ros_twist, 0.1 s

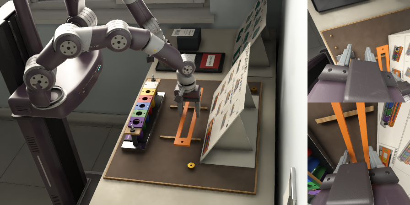R 528 7 73, 0 0 -100, 100 0 0, 57. L 407 223 154, 19 26 -95, 91 -42 7, 43. Base. Camera 804 -1190 1071, -26 75 -60, 96 24 -12

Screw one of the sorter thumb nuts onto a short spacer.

right_twist: {linear: {x: -0.194, y: 0.010, z: 0.116}, angular: {x: 0.00, y: 0.00, z: 0.00}}
right_gripper: {position: 0.049}
left_twist: {linear: {x: 0.227, y: 0.060, z: 0.028}, angular: {x: -0.61, y: -0.53, z: 0.96}}
left_gripper: {position: 0.043}
cmd_vel: {linear: {x: 0.000, y: 0.000}, angular: {z: 0.00}}
